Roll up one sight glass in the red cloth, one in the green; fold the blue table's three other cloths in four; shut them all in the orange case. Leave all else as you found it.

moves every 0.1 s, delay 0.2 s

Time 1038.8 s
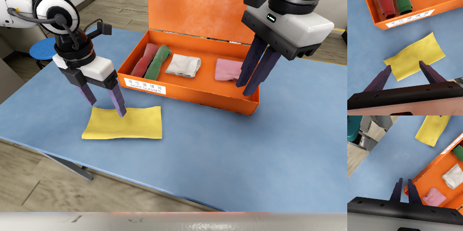C555 R546568318498600500464499593019e606487272 L451598326500600499594500467108e395504285 E500555

R533498486499495499500 L512508496500484500500
R533498486500496499500 L511508497500486500500
R533499485500496499500 L509508497500489500500
R534499485500495499500 L507510498500493500500
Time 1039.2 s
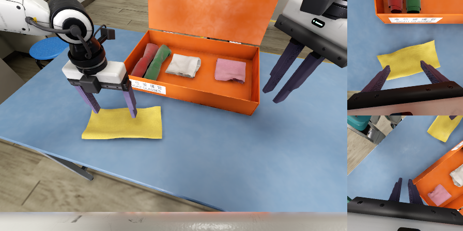C555 R559567313499600500458500591022e615493266 L456600325500600499599500488108e398504287 E500555

R535500484500495499500e525526476 L506511499500496500500
R534500484500495499503e523531478 L504510500500497500500
R531500486499495499500 L503509500
R528500489499496499504 L502509499500499500500
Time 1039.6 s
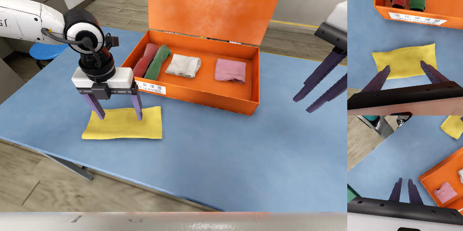C555 R573567306499600500452499588022e627502255 L459605324500600499600500498108e401505290 E500555

R522500491500497500500 L501509500
R518500493500498500500 L501508500
R514500494499498499500 L500506500
R511500496 L500505500
